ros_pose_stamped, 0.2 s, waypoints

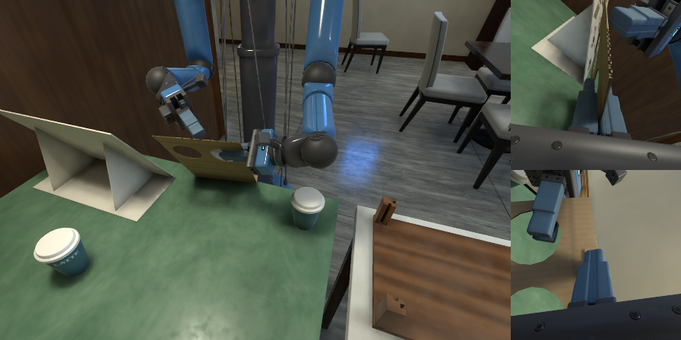R 516 -110 258, 77 60 -22, 32 -5 95, 0. L 513 -49 197, -27 -93 -25, -87 13 47, 6. Base. Camera 997 55 557, -76 -5 -65, -6 100 -2
right_pose: {position: {x: 0.5155, y: -0.1104, z: 0.2579}, orientation: {x: 0.425, y: 0.656, z: 0.588, w: 0.206}}
right_gripper: {position: 0.0000}
left_pose: {position: {x: 0.5127, y: -0.0490, z: 0.1966}, orientation: {x: 0.619, y: -0.492, z: 0.232, w: 0.567}}
left_gripper: {position: 0.0060}
base: {forward: 0.0000, left: 0.0000, turn_left: 0.000}

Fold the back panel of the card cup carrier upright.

right_pose: {position: {x: 0.5122, y: -0.1100, z: 0.2566}, orientation: {x: 0.427, y: 0.658, z: 0.586, w: 0.204}}
right_gripper: {position: 0.0003}
left_pose: {position: {x: 0.5125, y: -0.0491, z: 0.1974}, orientation: {x: 0.615, y: -0.493, z: 0.234, w: 0.569}}
left_gripper: {position: 0.0000}
